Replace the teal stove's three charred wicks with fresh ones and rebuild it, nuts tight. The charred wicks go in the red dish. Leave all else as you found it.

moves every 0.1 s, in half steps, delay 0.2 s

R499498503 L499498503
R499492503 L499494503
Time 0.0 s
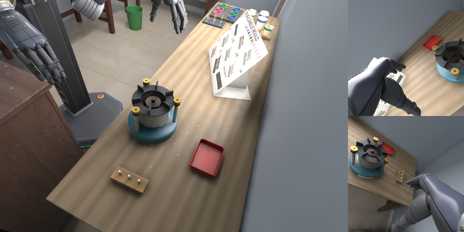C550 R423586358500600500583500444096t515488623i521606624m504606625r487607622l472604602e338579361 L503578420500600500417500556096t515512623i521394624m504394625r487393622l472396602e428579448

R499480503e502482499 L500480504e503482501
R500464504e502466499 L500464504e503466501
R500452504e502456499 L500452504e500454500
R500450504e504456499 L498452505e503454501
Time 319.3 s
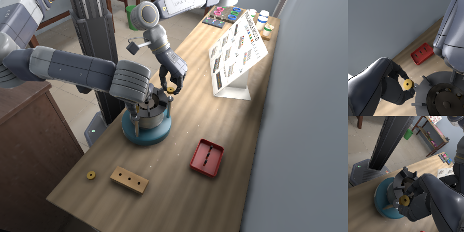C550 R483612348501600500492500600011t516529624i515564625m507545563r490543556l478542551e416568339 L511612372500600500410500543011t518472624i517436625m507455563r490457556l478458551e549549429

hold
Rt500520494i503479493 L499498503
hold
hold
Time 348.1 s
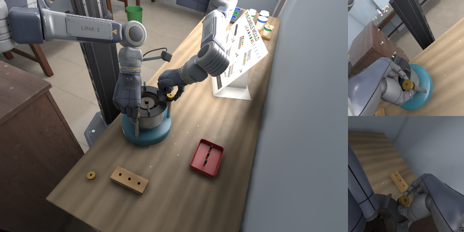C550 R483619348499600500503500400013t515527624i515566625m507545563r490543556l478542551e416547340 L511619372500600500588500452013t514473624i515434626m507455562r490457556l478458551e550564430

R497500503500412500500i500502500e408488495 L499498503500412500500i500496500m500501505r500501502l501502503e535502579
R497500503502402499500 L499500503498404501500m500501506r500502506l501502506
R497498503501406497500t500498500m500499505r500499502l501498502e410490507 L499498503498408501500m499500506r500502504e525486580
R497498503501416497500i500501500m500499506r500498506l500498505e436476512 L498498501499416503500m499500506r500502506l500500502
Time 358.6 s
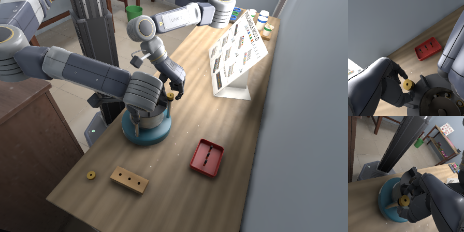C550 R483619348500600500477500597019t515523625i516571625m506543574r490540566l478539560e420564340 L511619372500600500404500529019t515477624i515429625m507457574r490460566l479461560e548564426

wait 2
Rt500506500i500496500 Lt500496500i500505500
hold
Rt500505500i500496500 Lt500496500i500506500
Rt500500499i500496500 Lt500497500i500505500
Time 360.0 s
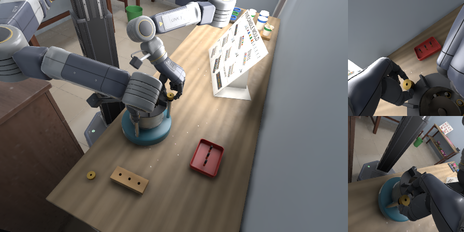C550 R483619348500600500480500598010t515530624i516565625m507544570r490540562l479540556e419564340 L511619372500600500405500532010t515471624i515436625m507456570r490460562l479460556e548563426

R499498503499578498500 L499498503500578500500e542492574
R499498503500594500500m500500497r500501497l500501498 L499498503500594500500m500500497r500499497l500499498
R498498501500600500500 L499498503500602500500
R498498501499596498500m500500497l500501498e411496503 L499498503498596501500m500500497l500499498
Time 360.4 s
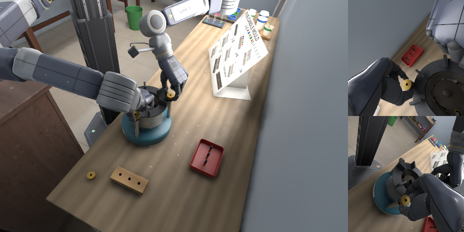C550 R483619348500600500530500595010t514530624i515565625m507544567r490540559l479540554e407565338 L511619372500600500432500573010t515471624i515436625m507456567r490460559l479460554e554556436

R498498501499586498500 L499498503498584501500m500499498r499499499e517488577
R498496501499576498500m500501498r500501499 L499498503501576502500
R498498501499570498500 L499500503501570502500
R498498501499568498500 L499498503499566503500t502482494i504521493r500498499l500499499
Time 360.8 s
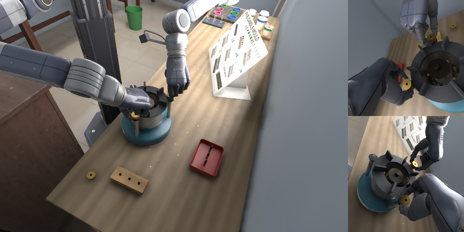C550 R483619348500600500584500555010t514530624i515565625m507544564r490541557l478541552e388563338 L511619372500600501494499600010t515471624i515435625m507456563r490459557l478459552e560555456

R498496501500566500500r499502499e490426506 L499498503498566501500
R500496500500562500500 L499498503498564501500
R501498502500560500500 L499498503501560502500
R499498503500560500500e521450505 L499498503501560502500
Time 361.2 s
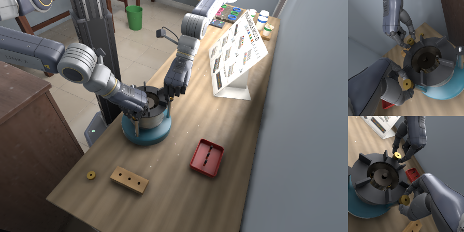C550 R483619348500600500600500508010t515530624i515565625m507545563r490542556l478541551e381553339 L511619372501600500543500590010t515471624i516435625m507455563r490457556l478458551e561555462

R498498501500560500500 L497498503500560500500
R498498501500562500500 L497498503500562500500e492530462
R498496501498570501500 L497498503500570500500
R498498501498580501500 L499498503500578500500e483516436
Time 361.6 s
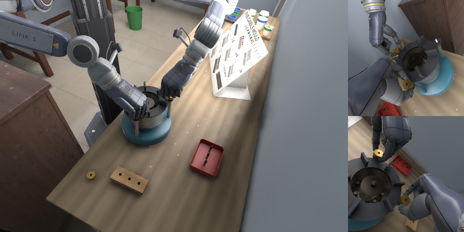C550 R483619348500600500593500464010t515530624i515565625m507545563r490543556l478541551e385541341 L511619372500600500578500562010t515471624i516435625m507455563r490457556l478458551e561565460

R498498501500592500500 L499498503501590497500
R498496501500598500500e595514497 L499498503499598498500e466496408
R498496501498592501500 L500498504500592500500e465478411
R498496501498580501500 L500498504500580500500
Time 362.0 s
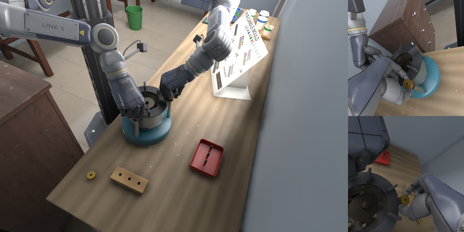C550 R483619348500600501554501416010t515530624i515565625m507545563r490543556l478541551e397543339 L511619372500600500600500505010t515471624i517435625m507455563r490457556l478458551e557569446

R498496501500562500500e561512508 L500498504499562498500
R498496501500544500500t501520493 L499498503499542498500t504481494
R496498501498522501500 L499498503501520497500
hold
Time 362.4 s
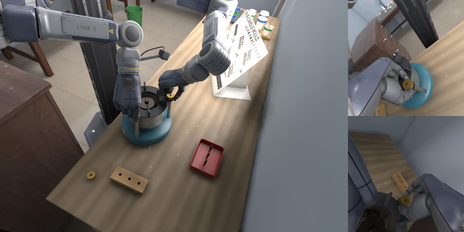C550 R483619348500600500503500400010t515530624i515565625m507545563r490543556l478541551e415546340 L511619372499600500588500452010t515471624i517435625m507455563r490457556l478458551e551566431

hold
Rt501513496i502487496 L500498504t502487497i501514496
R498498501500496500500t500503499i500497499 L500498504500496500500t500497499i500503499
R498498501500482500500t500499500i500501500 L500498504500482500500t500501500i500499500
R496498501500466500500t500498500i500503500 L500498504500466500500t501502500i501498500e517500528
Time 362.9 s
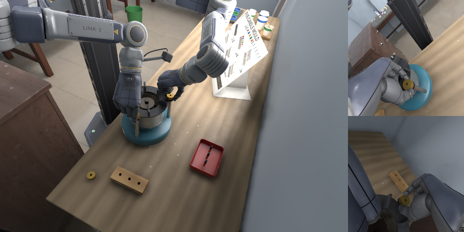C550 R483619348500600500497500400010t515530624i515565625m507545563r490543556l478541551e417547340 L511619372500600501585500448011t515471624i516435625m507455563r490457556l478458551e549565428

R496498501500446500500t500498500i500504500e448484494 L499498503499446498500t501503500i501497500
R499498503500428500500t500498500 L498500501499428498500t501503500i501497500
R499498503500412500500i500501500e410488495 L498500501498412501500i500497500m500500501r500501501l500500501e535508579
R499500503502402499500t500497500i500499500m500500502r500499501l500499501 L498498501498404501500t500502500i499498500m500501505r500502504l500502504
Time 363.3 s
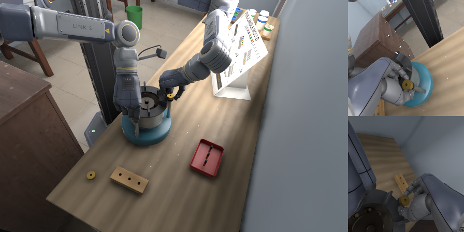C550 R483619348500600500522500402015t515526624i515568625m507545563r490543556l478541551e411545339 L511619373501600501595500470015t515474624i517433625m507455563r490457556l478458551e553565434

R498498501500410500500i500500501m500499506r500499502l500499504e414490506 L499498503498412501500m500502507l500501503e524492577
R499498503499424498500r500498506l500499503e442480510 L499498503498426501500i499499500m499501507r500501506l500501504
R499498503501434497500i500501500m500500506r500499504l501498503 L501498502500432500500m499500506l500500503
R498500501502438499500m500500502r501497504l501499504 L501500502500438500500i499500500r500500504l500500503
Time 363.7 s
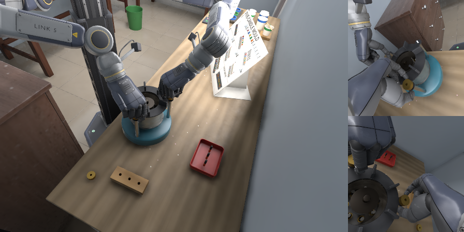C550 R483619348499600499578501437018t515524624i515569625m507544565r490542557l478541553e392542339 L511619372500600500593500536018t516477624i516430625m507457568r490459559l478459554e559565452

R499498498500442500500i500501500m500500502r500498503l501499504e484500504 L498500501498442501500r500500502l501500502e504460526
R500498500499442498500m499500502r500499503l500501503e477536496 L496498501498442501500r500500502e500438515
R498498501499442498500l500500502e470578490 L498498501500442500500l501500501e495422504
R497500503500442500500m500500502r500501501 L498498501501442502500m500500501r500501501l500501501
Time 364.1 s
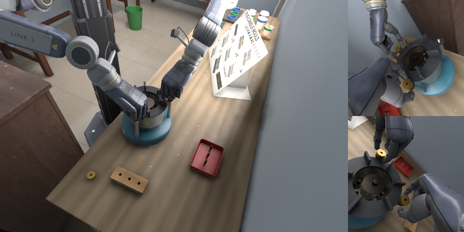C550 R483619348499600500598501480019t515523624i515570625m507544570r490539563l479539558e385540341 L511619372500600500566500575019t516477624i515429626m506457573r490459564l478460557e561558461

R496500501500440500500m500500502r500501501 L496498501501442502500e491458488
R499500503500438500500m500500502r500501501 L497500503500440500500l500501501e497488486
R501500504500438500500 L501500502500438500500
R501500502500434500500 L500498500500434500500
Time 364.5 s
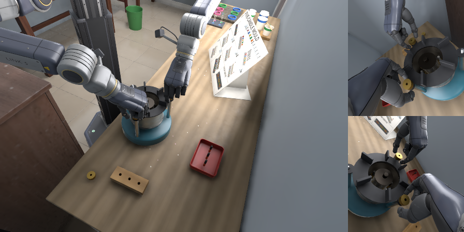C550 R483619347500600500597500523019t515523624i515571626m506543573r490540565l478539560e381555339 L511619373500600500529500596019t516477624i515429626m506457574r490460566l478460559e560544460

R499500503498424501500e559528492 L500498500500422500500e491512445
R498498501498412501500 L500498500500412500500
R498498501500404500500e595506497 L497498499499402498500e470512402
R499500503500400500500 L498500501499398498500
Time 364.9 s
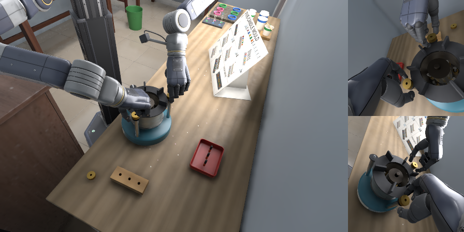C550 R483619348500600500573500568019t515523624i515571626m506543574r490540566l478539560e390565338 L511619373500600501478499598019t516477624i515429626m506457574r490460566l478461559e559546453

R499500503498408501500e600492508 L498498501499406498500e456516405
R499498503498420501500 L499498503500420500500
R498498501498438501500 L498500505502440499500
R499498503500458500500 L498500505502458499500
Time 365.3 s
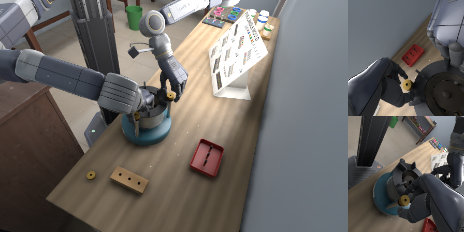C550 R483619348500600501511499599019t515523624i515571626m506543574r490540566l478539560e410565338 L511619372500600499419500559019t516477624i515429626m506457574r490460566l478461559e551549433

R499500503500480500500 L499500503500478500500
R498500501498494501500
Re503490501
Le497492499
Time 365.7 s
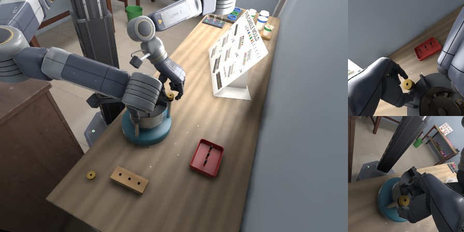C550 R483619348501600501477499597019t515523624i515571626m506543574r490540566l478539560e420565340 L511619373500600499404500529019t516477624i515429626m506457574r490460566l478461559e547553425

hold
L498498501
hold
hold
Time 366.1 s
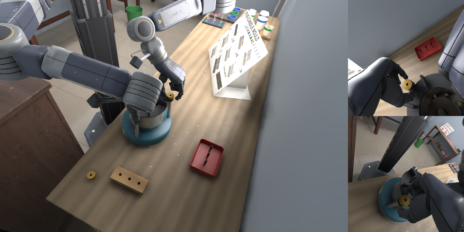C550 R483619348500600500477500597019t515523624i515571626m506543574r490540566l478539560e420563340 L511619372500600499404500529019t516477624i515429626m506457574r490460566l478461559e546551425

R500500504
L499500503
hold
hold
Ri500499500 L498500501i500501500
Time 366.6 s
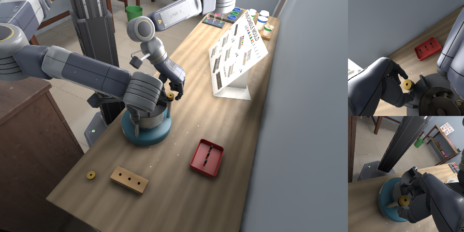C550 R483619348500600500477500597019t515523624i515571625m506543574r490540566l478539560e420563340 L511619372500600499404500529019t516477624i515429626m506457574r490460566l478461559e546551425

Rt500504500i500495500 Lt500496500i500505500
hold
Rt500504500i500494500 Li500506500
Rt500504500i500495500 Lt499497501i500505500
Rt500504499i500495498 Li500501499
Rt501512497i502487496m500500498r500501498l501501498 Lt500499500i500504499
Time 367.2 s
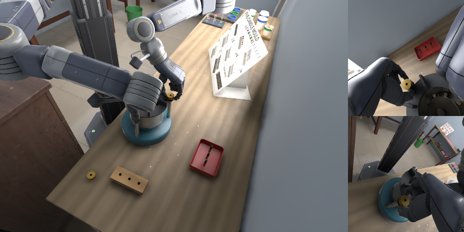C550 R483619348500600500477500597014t515526624i515567626m506543574r490540566l478539560e420563340 L511619372500600499404500529013t516473624i515433626m506457574r490460566l478461559e546552425

Rt502519494i503481493m500500497r500500497 Lt501491497i501512497m500500498r500499499l501500499
Rt502520494i504480493m500500497r500500497l501500497 Lt502483494i503519494m500500497r500500497l501500497
Ri503480493m500500497r500500497l501500497 Lt502480493i504522492m500500497
Rm500500497r500500497 Lm500500497r500500497l501500497
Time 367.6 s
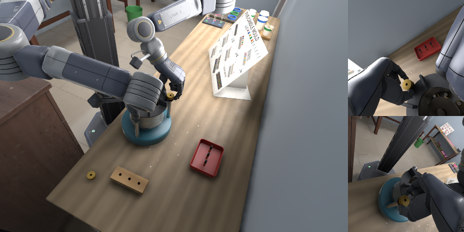C550 R483619348500600500477500597011t515528624i515565625m506544572r490540563l479540558e420563340 L511619372500600499404500529011t515472624i515435625m506457573r490460565l479461559e546552425

R496498501500510500500t501517495i502483495m500500497r500500497l500500498 L499498503500510500500t502480493i503522492m500500497r500500497
R496498501500528500500t501510497i502489497m500500497r500500497l500500498 L498498501500526500500m500500497r500500497l500499498
R496498501499548498500t501509498i502490498m500500497l500500498 L498498501500548500500t502480494m500500497r500500497l500500498
R498500501499568498500t502508498i501491498m500500497r500501498l500501498e435510489 L499498503500568500500e533482558
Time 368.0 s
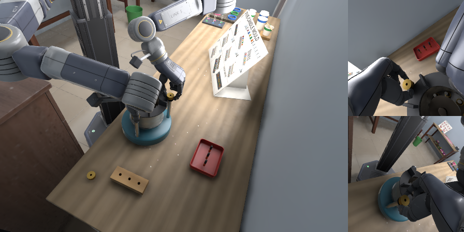C550 R483619348500600500483500598011t515528624i515564625m506544568r490540560l479540555e419563340 L511619372500600500406500534010t516472624i516436625m506457569r490460561l479461555e547551425

R498500501500586500500t503509498i501490497m500500497l500501498 L499498503500586500500m500500497r500499497l500499498
R498500501500598500500t503512497i501488496m500501498r499501499e403506495 L496498501500598500500e542484595
R498500501499598498500t504514496i502486495m500501498r499501499l500501499 L497498503500598500500i504521493m500500497e534482598
R498498501499592498500t504516495i502484495m500501499l500501499 L497498503500592500500m500499498r499499499l500499499
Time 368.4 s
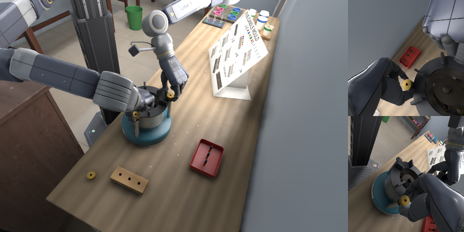C550 R483619348500600500537500593011t514528624i516565625m506544564r490541557l479541552e405566337 L511619372500600500438500579010t517472624i515436625m506457566r490460558l479460552e554548437

R498498501499582498500t504518495i503483495r500501499e434476507 L497498503501582502500e512484564
R498498501499572498500t504520494i503480494r500501499 L497500503499572503500
R497498503500566500500i503480493r500501499e466456507 L499500503499566503500m500499499r500498499e501496523
R497498503500562500500 L499498503501562502500
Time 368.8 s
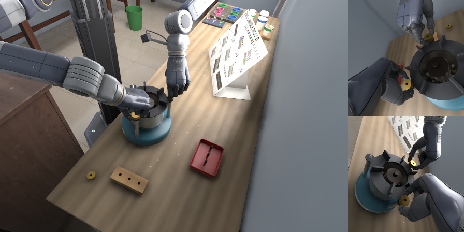C550 R483619348500600500586500551011t515529624i516564625m506545563r490542556l478542551e387563338 L511619372501600501500499600010t516471624i517435626m506456563r490459557l478459551e559544455

R499500503500560500500e496426506 L499498503501558502500t501483494
R499498503500558500500e513408510 L494498502499558503500e514580509
R497498503500556500500e521428509 L493498505501558502500t497483495i503521493
R497500503500558500500e516472502 L498498505501558502500t499481494
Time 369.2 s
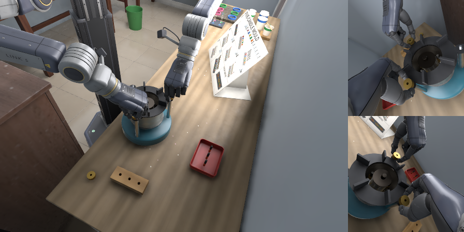C550 R483619348500600500600500506011t514529624i516564625m506545563r490543556l478542551e382551339 L511619372500600500544500590011t518471624i516436626m506455562r490457556l478459551e560546461

R497498503500560500500 L497498503500560500500
R497498503500562500500e535492497 L497498503501562497500t501484495i502520493
R497500503500568500500 L499498503501570497500i502519493
R499498503500578500500t505520494e561510491 L499498503500578500500t502485496i502518494
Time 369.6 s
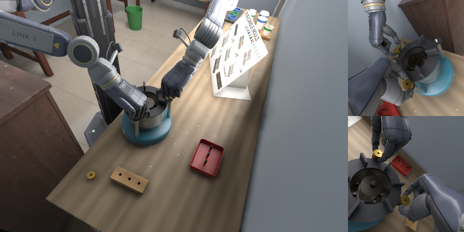C550 R483619348500600500593500464011t514529624i516564625m506545563r490543556l478542551e385541341 L511619372500600500578500562011t515471624i516436626m506455562r490457556l478459551e561561459

R499498503501592502500 L499498503500590500500
R499498503499600503500e604514496 L500498504500598500500e468502407
R499498503498594501500 L500498504500592500500e464488413
R500498504498582501500 L500498504499580498500e464480424
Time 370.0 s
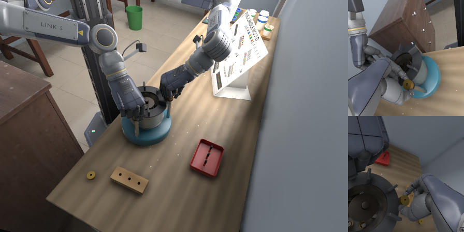C550 R483619348500600501555501416011t515529624i516564625m506545563r490543556l478542551e397542339 L511619372500600500600500505011t516472624i516436626m506455562r490457556l478459551e558567446

R500498504499564503500 L500498504499562498500
R500498504499544503500 L499498503502542499500
R500498504501522502500 L501498502502520499500
L501498504499506498500
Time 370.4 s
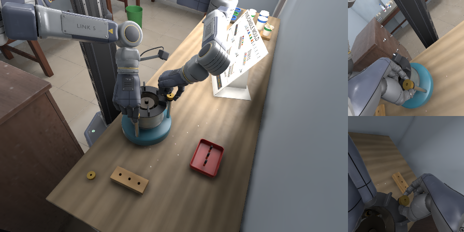C550 R483619348500600500503500400011t515529624i516564625m506545563r490543556l478542551e415545340 L511619372499600500588501452011t516472624i516436626m506455562r490457556l478459551e551565431

Rt505520493
Lt500485496i502517495
Rt503513496i501487496 Lt499490497i501511497
Rt500503499i500497499 Lt500498499i501503499
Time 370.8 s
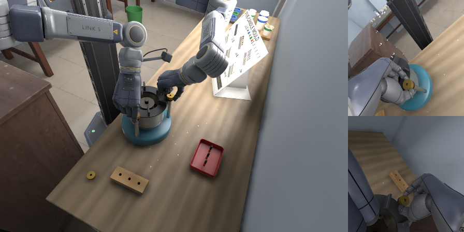C550 R483619348500600500497500400011t515529624i516564625m506545563r490543556l478542551e417546340 L511619372500600500585500447011t517472624i516436626m506455562r490457556l478459551e549564428

R501498502500494500500t499499500i500501500 L499498503500494500500t501501500i501499500e501496504
R499500503500480500500t500497500i501502500 L499498503500480500500t501502500i501498500e509494512
R499500503500462500500t500497500i501502500e466488496 L499500503500462500500t500503500i500497500
R499498503500442500500t500496500i501503500 L499500503500442500500t500505500i500495500m500500501r500501501l500500501
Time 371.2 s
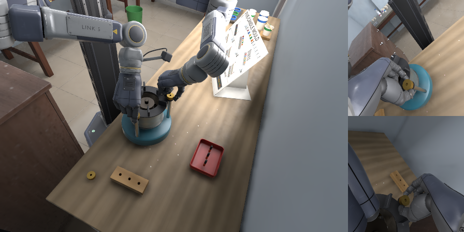C550 R483619348500600500501500400014t515527624i515567625m506545563r490543556l478542551e417546340 L511619372500600500587500451014t516473624i516434626m506455562r490457556l478459551e549564429

R498498501500426500500i500502500e426484492 L498500501500424500500t499504500m500501505r500502504
R496500501500410500500m500499504r500500503l500499503 L498500501500410500500t499501500i499497499m500502507r500501503l501502505
R496498501499402498500i499501500m500499506r500499504e402490502 L499500503499402498500t499500500m500502508r500501506l500501503e532496588
R498498501499408498500m500500506r500499503 L499498503498408501500m500500506r500501505l501502504
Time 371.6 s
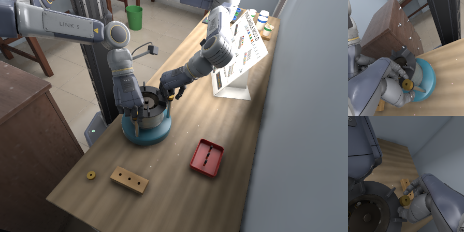C550 R483619348499600500547501412019t515524624i516570625m506545563r490543556l478542551e406543339 L511619372500600501600500497020t516478624i516430626m506456566r490459558l478459552e555564439

R496500501500416500500m500500505r500500502l500500502 L498498501498416501500m500499504r500500504l501502503
R497500499502426499500r500500503 L498498501498426501500i500501500m500500502r500500502l501501503
R499498498501436497500m500499503r500501503l500500502e479498506 L498498501500436500500m500500502r500500502e505444530
R499498498499442498500m500500502r500500502e476530499 L498498501500442500500e499426513
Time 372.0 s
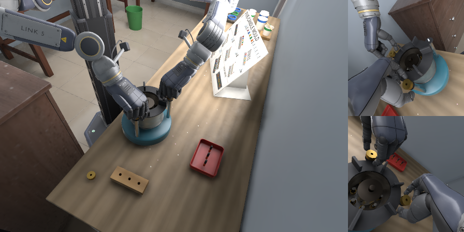C550 R483620348499600500592501461019t515523624i515571625m506544570r490542560l478541555e388541340 L511619372500600500580500560020t515477624i515428625m506456573r490459564l479462557e561562456

R499498498499442498500m500500502r500500502l500500502 L498500501500444500500l500500501e492416501
R498498501499442498500m500500502 L498500501498442501500e491436499
R499498503500442500500r500500502 L498498501500442500500e493470494
R499500503500440500500r500499501l501500501 L499498503501440502500e495494487
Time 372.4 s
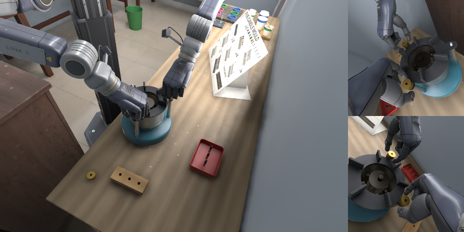C550 R483619348500600500600500504019t515523624i515571625m507543573r490542563l478541557e382546340 L511619372501600500547499588020t515477624i515429625m506457574r490459566l479461559e560547460

R499500503500438500500r500499501 L500500500500438500500
R499500503500436500500r500499501 L500500500500436500500
R499500503498426501500l500499501e551534493 L498498501500426500500
R499500503498416501500r500499501 L498498501498416501500
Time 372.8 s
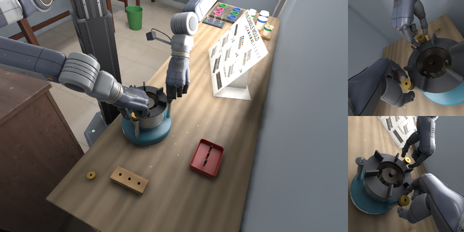C550 R483619348500600500588500547019t515523624i515571625m507543574r490541565l478541558e384560339 L511620373500600501503499600020t515477624i515429625m506457574r490459566l479462559e559543458

R499500503500406500500e588512495 L500498500497406499500
R498500501500400500500l501499501 L500498500500398500500e461520395
R498500501498404501500 L498498501500404500500
R498500501498416501500 L499500503502416499500e454518417
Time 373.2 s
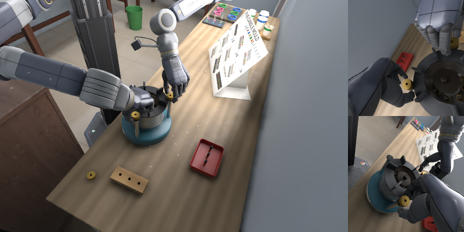C550 R483619348501600501541499591019t515523624i515571625m507543574r490540566l478540559e398565337 L511619372499600500442500581020t515477624i515429625m506457574r490459566l479462559e556547445

R499500503498434501500 L497500503502432499500
R497500503498452501500e554492511 L497498503502450499500
R496500501498472501500i499500500 L497500503502472499500
hold
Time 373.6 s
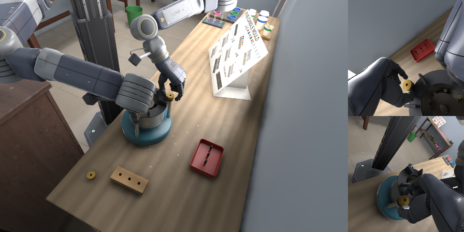C550 R483619348501600501485499599019t515523624i515571625m507543574r490540566l479539560e416565339 L511619372500600499407500536020t515477624i515429625m506457574r490459566l479462559e548551427

hold
hold
Rt500504500i501495500 Lt500496500i500504500
hold
Ri501494500 Lt500496500i500504500
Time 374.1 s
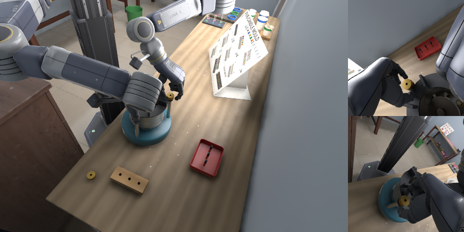C550 R483619348500600500477500597019t515523624i515571625m507543574r490540566l479539560e420564340 L511619372500600500404500529019t515477624i515429625m506457574r490459566l479462559e546552424

Rt500503501i500495500 Lt500496500i500504500
Rt500502500i500496499 Li500504500
Rt500509498i501490497m500500498r500501498l500501498 Lt499499500i500502500
Rt501516495i502484495m500500497r500500497l500500497 Lt500492498i501509498m500500498r500500499l500499499
Rt502518494i503482494m500500497r500500497l501500497 Lt501484495i502516495m500500497r500500497l501500497
